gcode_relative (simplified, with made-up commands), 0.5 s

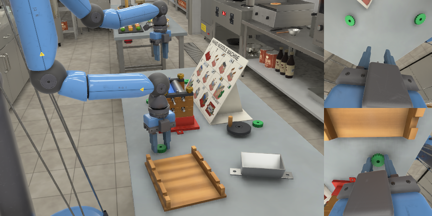R 393 -238 15, 0 0 -100, -100 -7 0, 36. L 616 300 158, 0 0 -100, -95 -31 0, 40. Base. Camera 64 -1124 600, 32 85 -42, 93 -37 -4

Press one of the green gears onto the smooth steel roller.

T1 G91 G1 X16.5 Y3.7 Z55.7 A11.4 B-3.6 C3.1 S0.1
